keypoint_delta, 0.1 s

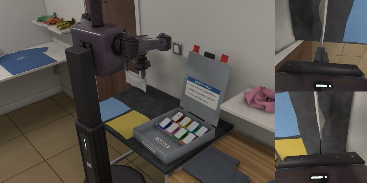R -16 941 1960, 0 100 0, 78 0 63, 2. L -141 941 2116, 0 100 0, -78 0 -62, 2. Base. Camera 1137, -3 48 88, 100 6 0

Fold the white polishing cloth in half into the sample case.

R500501501496499498503499504 L500501502495500497502500502 B493491500
